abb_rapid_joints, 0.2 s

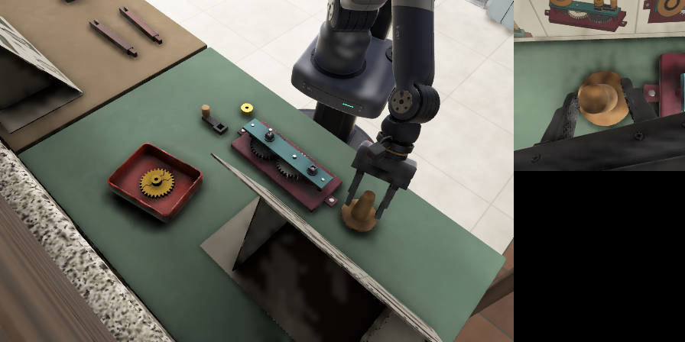R joints -33 35 91 -32 30 -124, 543 240 55, 52 1 -86, 2 -100 0, 53. Torso joints 417. Base. Camera 1043 220 761, -53 -24 -81, -48 87 6
MoveAbsJ [-32.8,35.0,91.4,-32.3,30.3,-123.6], vmax, fine, tool0;
g_MoveTo 53.0;
Set_torso [417.5];
Set_base [0.0,0.0,0.0];

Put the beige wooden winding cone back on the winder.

MoveAbsJ [-32.7,35.0,91.4,-32.3,30.2,-123.7], vmax, fine, tool0;
g_MoveTo 13.0;
Set_base [-0.1,0.0,0.0];
